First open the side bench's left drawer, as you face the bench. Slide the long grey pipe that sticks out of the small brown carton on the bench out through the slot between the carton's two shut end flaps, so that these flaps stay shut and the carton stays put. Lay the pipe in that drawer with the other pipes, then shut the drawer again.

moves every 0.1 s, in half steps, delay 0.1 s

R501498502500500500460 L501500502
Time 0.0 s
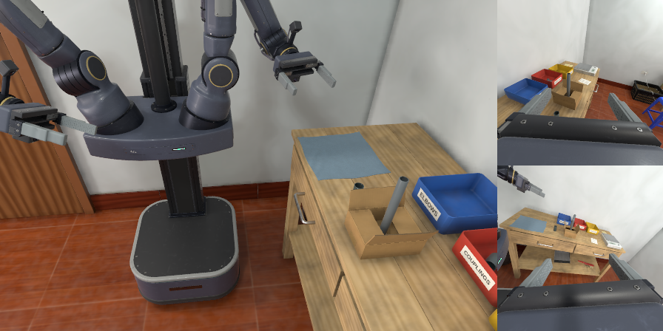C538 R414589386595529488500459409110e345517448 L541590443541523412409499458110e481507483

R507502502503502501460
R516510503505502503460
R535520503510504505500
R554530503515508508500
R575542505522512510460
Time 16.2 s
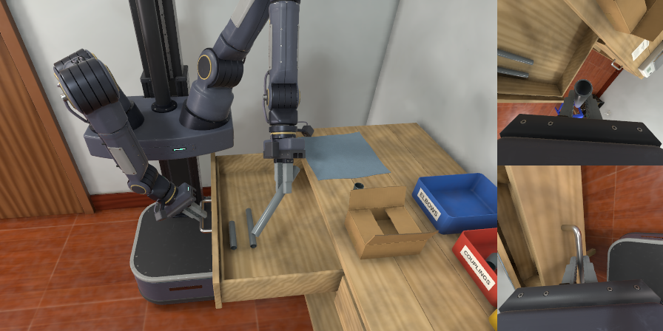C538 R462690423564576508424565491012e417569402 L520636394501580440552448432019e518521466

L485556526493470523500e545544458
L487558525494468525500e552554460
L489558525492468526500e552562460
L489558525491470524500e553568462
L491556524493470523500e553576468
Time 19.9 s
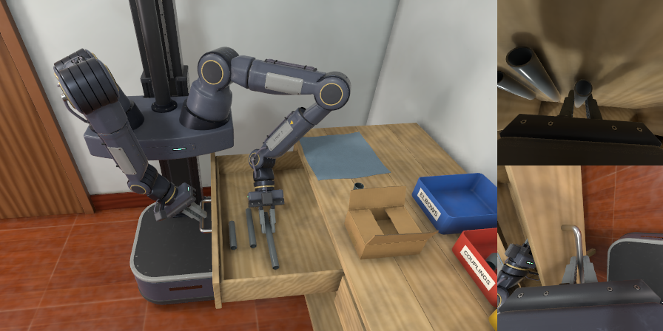C538 R462690423564576508424565491012e417569402 L514698413508567426599500512025e555596455

hold
R497500497 L498494501
R499500498 L498484501
R504500499 L497468499
R508500499 L499452496
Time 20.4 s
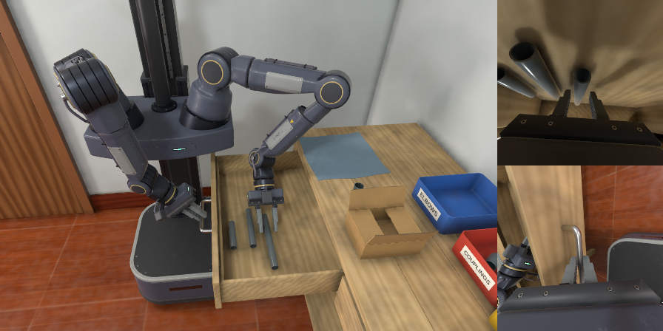C538 R462690423564576508424565491012e417569402 L514696413508567426599500512035e555595455

R515500499 L501434489e494428489
R521500499 L502418480
R525500500 L503404470
R528500501 L503400465
R534500501 L504398461
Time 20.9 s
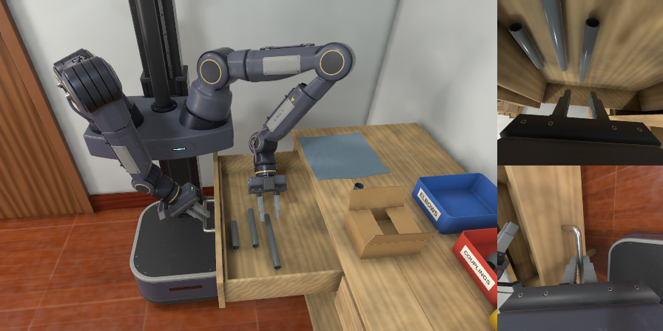C538 R465690423564577508424564491012e418569403 L514676408508567426599500512035e553575453

R539500502 L505400458
R545500502 L508398460
R549500503 L513400462
R556500505 L520398464
R561500505 L525400467
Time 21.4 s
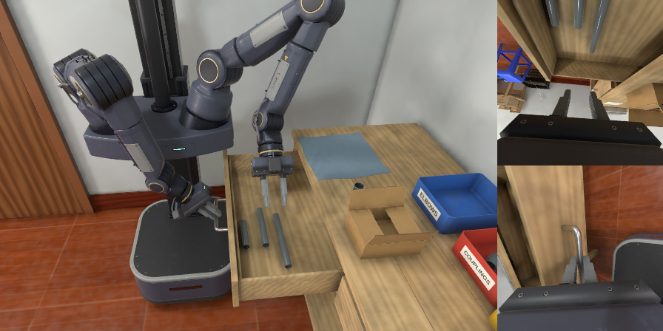C538 R473690424563577508424564491012e423569406 L516653399508567426599500512035e540543458

R565500506 L527400468
R570500507 L530400469
R576500507 L529408472
R578500508 L526422477
R587500509 L519438481
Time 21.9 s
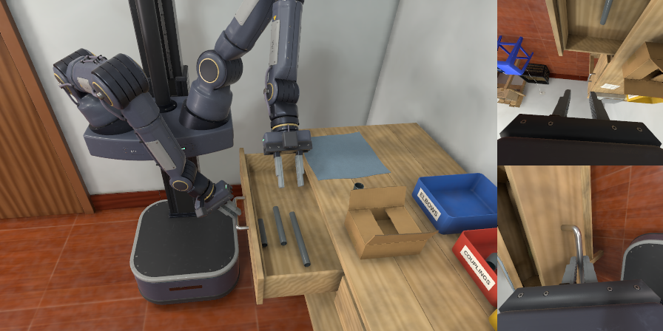C538 R491690426563577508423564491012e430571411 L524626390508567426599500512035e523522474

R592500510 L513458487
R594500509 L506478494
R594500509 L502490499
R592500510 L498496501
R585500510
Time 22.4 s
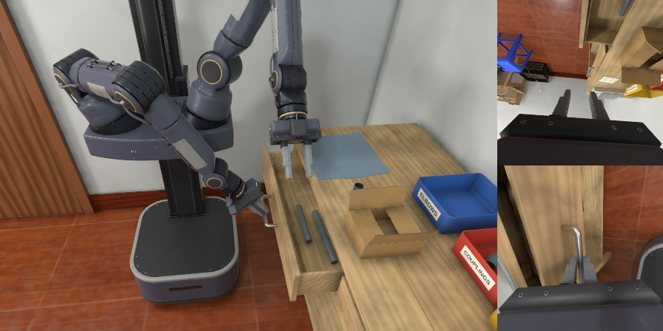C538 R514690428563577508423563491012e437577416 L527618387508567426599500512035e518518480

R579500510
R572500508
R563500507
R557500507
R551500507
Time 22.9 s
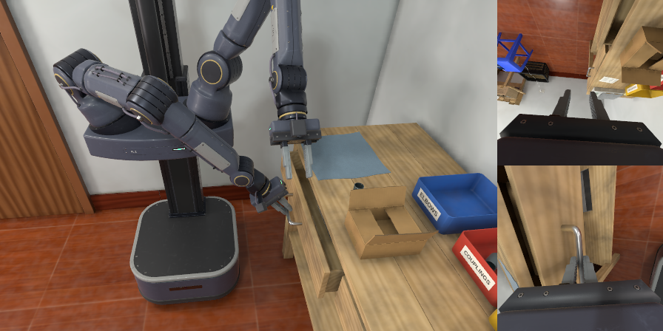C538 R531690430563577508423563491012e441586420 L527618387508567426599500512035e518518480

R544500507
R537500505
R531500505
R524500503
R516500503
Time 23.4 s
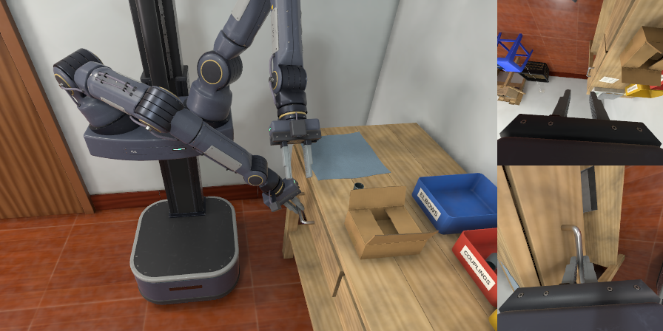C538 R540690431563577508423564491012e444594422 L527618387508567426599500512035e518518480

R511500503
R504500501
R503500501
hold
R503500501
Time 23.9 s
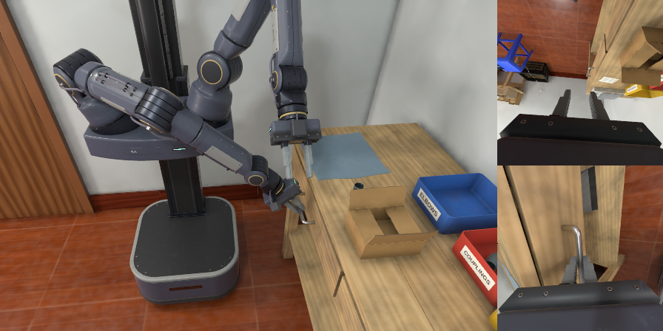C538 R540690431563577508423564491012e444594423 L527618387508567426599500512035e518518480

hold
hold
L499498503
hold
hold
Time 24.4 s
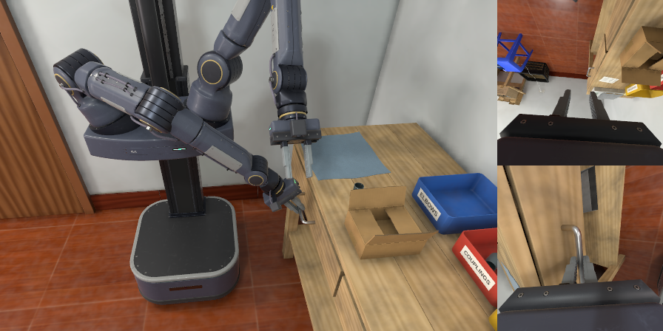C538 R540690431563577508423564491012e444594423 L527618387508567426599500512035e518518480

R503500501499502498522
hold
hold
hold
hold
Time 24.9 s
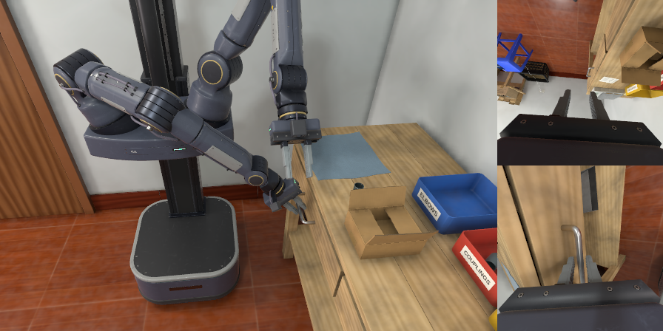C538 R541691431564577507424564492029e444594423 L527618387508567426599500512035e518518480

hold
R496494501
R492490501
R483482499
R472472499
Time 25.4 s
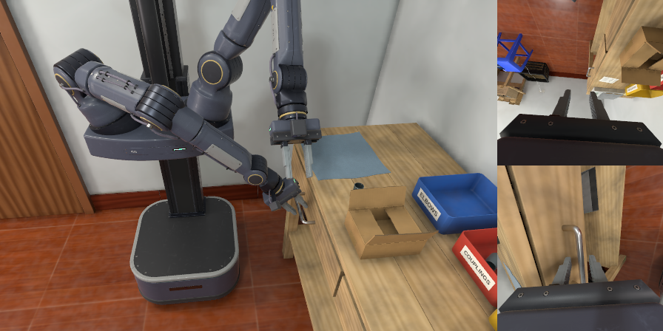C538 R540690431564576507424564492034e444593423 L527618387508567426599500512035e518518480

R463462497
R448454496
R441454494
R441460494
R453472497
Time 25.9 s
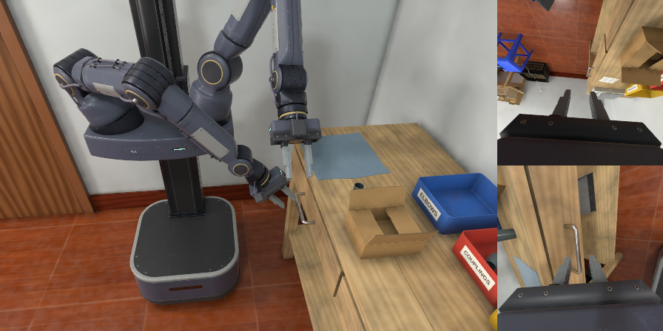C538 R528680430564576507424565492034e441576421 L527618387508567426599500512035e518518480

R466480499
R479488501
hold
hold
hold
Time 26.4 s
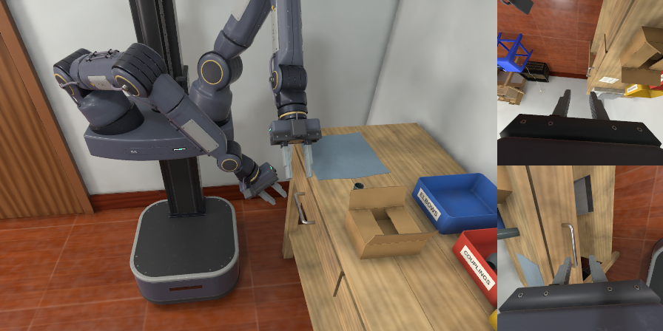C538 R522676429564577507424564492034e438568420 L527618387508567426599500512035e518518480

hold
hold
hold
hold
hold
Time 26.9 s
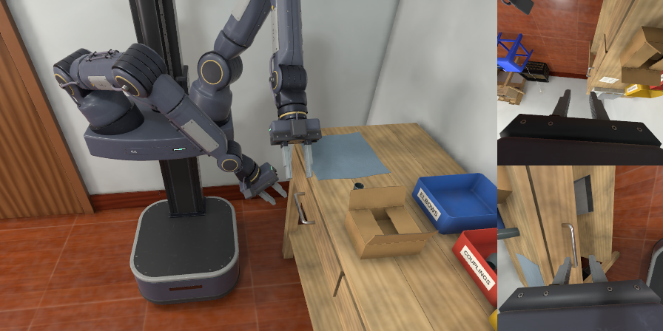C538 R522676429564577507424564492034e438569420 L527618387508567426599500512035e518518480

hold
hold
hold
hold
hold
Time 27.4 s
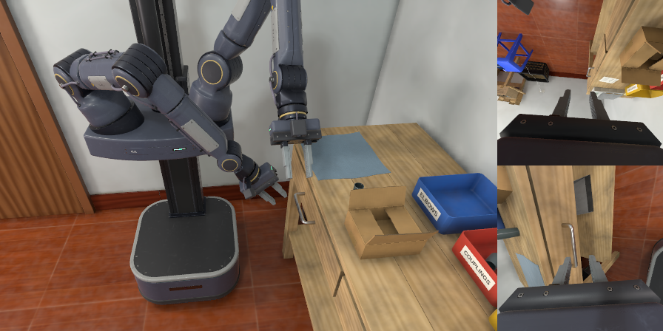C538 R522676429564577507424564492034e438569420 L527618387508567426599500512035e518518480

done
